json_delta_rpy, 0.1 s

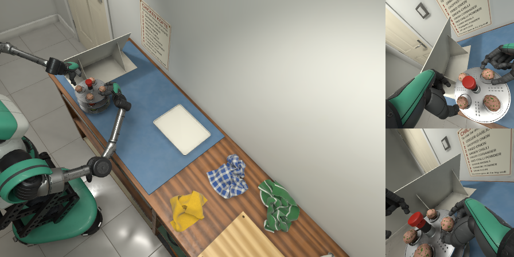R 583 113 158, -45 75 -47, 86 52 0, 30, tips 15 16 124, 15 78 126, 6 43 74, -10 40 66, -21 39 59. L 489 197 222, 0 -1 -100, -78 -62 0, 32, tips 15 -14 124, 15 -79 126, 6 -43 75, -10 -40 66, -21 -39 59. Base. Camera 227 -820 1354, 42 31 -85, 74 -65 13

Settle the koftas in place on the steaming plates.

{"left": {"position": {"x": -2.7, "y": -1.4, "z": -10.3}, "rotation": {"roll": 0.2, "pitch": 0.3, "yaw": 2.6}}}
